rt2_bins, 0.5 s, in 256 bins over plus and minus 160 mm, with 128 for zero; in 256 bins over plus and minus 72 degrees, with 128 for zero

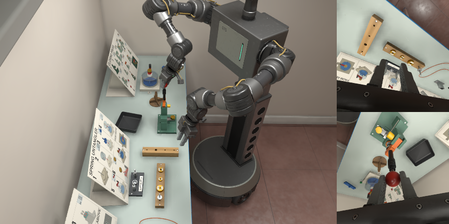R 426 -152 304, 11 -33 -94, 95 31 0, 30. L 527 168 214, 34 -7 -94, 20 98 0, 30. Base. Camera 1102 979 1404, -37 -60 -71, -85 52 1

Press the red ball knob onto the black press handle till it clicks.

0 128 127 131 128 128 128 253 128 128 128 128 128 128 187 128 128 128
